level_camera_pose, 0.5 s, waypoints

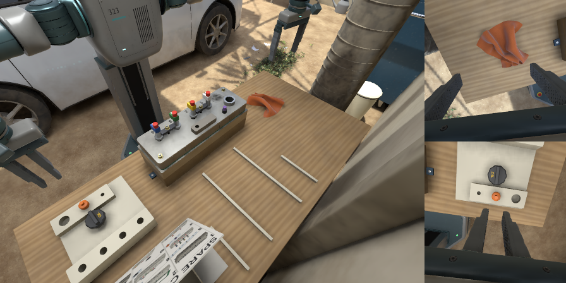R -421 475 241, 0 100 0, -72 0 -70, 25. L 314 442 828, 0 100 0, -83 0 -56, 128. Base. Camera 1482, 1 79 61, 100 -1 0
R395619310500600500428500430025 L579610457500600500417500444128 B500500500

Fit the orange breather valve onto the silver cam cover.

R394661310500600500428500430025 L579611457500600500417500444128
